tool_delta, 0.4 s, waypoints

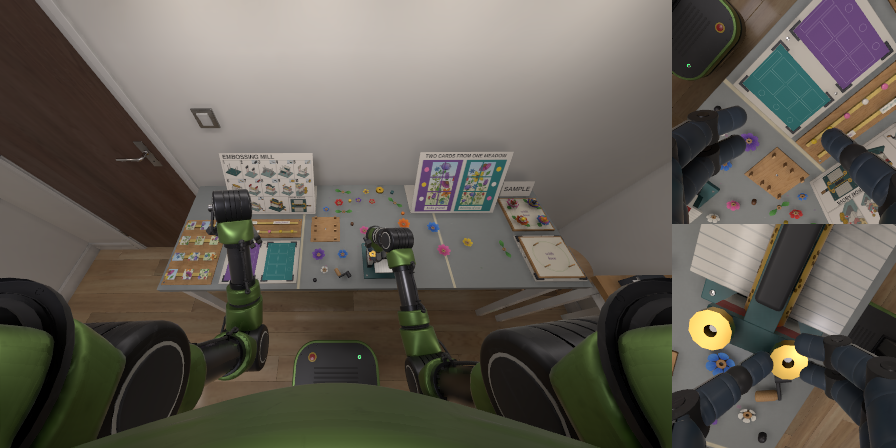R 143 803 377, 1 100 1, 51 0 -86, 16, tips 0 -16 143, 12 16 145, -12 17 146. L -281 627 358, 0 100 0, -66 0 75, 53, tips 0 36 145, 12 -34 146, -12 -35 146. Base. Head 0 57. Camera 940, 0 84 54, 100 0 0

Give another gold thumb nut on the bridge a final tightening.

R495501500500499521485t500527485i500481492m500475489 L501500500500500500501t500500500i500500499m500500500 B500500500
